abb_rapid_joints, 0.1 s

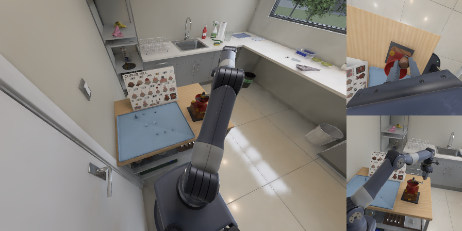R joints 42 57 33 -1 90 18, 527 -418 255, 0 -1 -100, -86 -51 1, 26. Torso joints 546. Base. Camera 13 122 748, 60 -24 -76, -38 -93 0
MoveAbsJ [41.6,56.6,32.9,-0.6,90.0,17.5], vmax, fine, tool0;
g_MoveTo 26.0;
Set_torso [545.9];
Set_base [0.0,0.0,0.0];

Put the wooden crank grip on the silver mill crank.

MoveAbsJ [41.5,56.8,32.6,-0.6,90.3,17.8], vmax, fine, tool0;
g_MoveTo 14.9;
Set_base [0.0,0.1,0.0];
